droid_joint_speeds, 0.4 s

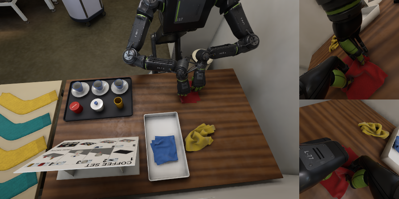R joints 52 31 -65 103 54 -83 58, 435 -60 25, -41 14 -90, 91 16 -39, 0, tips 17 44 122, 21 59 124, 5 58 124, -13 55 122, -28 57 109. L joints 62 24 -89 111 26 -80 77, 435 2 16, 0 0 -100, -97 23 0, 0, tips 14 -38 125, 24 -51 126, 5 -51 126, -13 -47 121, -28 -49 110. Torso joints 389. Base. Camera 850 -374 802, -44 9 -90, 18 98 1

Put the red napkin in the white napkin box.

[0.02, 0.01, 0.02, 0.04, 0.02, -0.04, 0.02, 1.00, 0.000, 0.000, 0.000, 0.000, 0.000, 0.000, 0.000, 0.000, 0.000, 0.000, 0.000, 0.000, 0.000, 0.000, 0.000, 0.03, 0.00, 0.04, 0.04, 0.05, -0.05, -0.02, 1.00, 0.000, 0.000, 0.000, 0.000, 0.000, 0.000, 0.000, 0.000, 0.000, 0.000, 0.000, 0.000, 0.000, 0.000, 0.000, 0.000, 0.000, 0.000, 0.000]
